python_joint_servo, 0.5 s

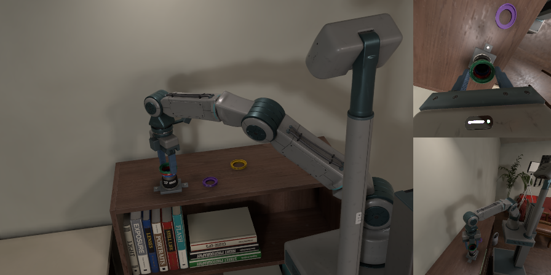R joints -64 46 -27 55 19 83 112, 457 503 86, -1 0 -100, -94 -34 1, 59. Torso joints 579. Base. Camera -834 631 870, 86 -18 -47, -24 -97 -8
arm.servo_j([-1.116, 0.804, -0.468, 0.959, 0.337, 1.454, 1.954])
arm.gripper.move(0.059)
torso.move(0.579)
base.move(0.000, 0.000, 0.000)

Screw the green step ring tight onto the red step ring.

arm.servo_j([-1.117, 0.806, -0.471, 0.952, 0.337, 1.459, 1.966])
arm.gripper.move(0.073)
